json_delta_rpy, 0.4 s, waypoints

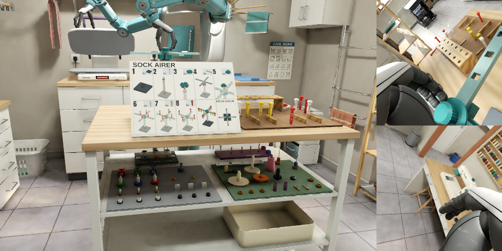R 389 -551 1311, 0 0 -100, 100 0 0, 96, tips 15 -12 123, 21 106 124, 4 106 125. L 434 156 1194, 0 0 -100, 69 -73 0, 36, tips 16 -21 124, 24 -72 125, 6 -72 125. Base. Camera 1560 1115 1208, -78 -56 -27, -59 81 2

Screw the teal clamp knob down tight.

{"left": {"position": {"x": -0.2, "y": -0.4, "z": 0.2}, "rotation": {"roll": 0.0, "pitch": -0.1, "yaw": 19.7}, "grip": 0.42, "thumb": {"thumb_x": -1.0, "thumb_y": 2.0, "thumb_z": 0.0}, "index": {"index_x": 0.0, "index_y": -2.0, "index_z": 0.0}, "middle": {"middle_x": 0.0, "middle_y": -2.0, "middle_z": 0.0}}}
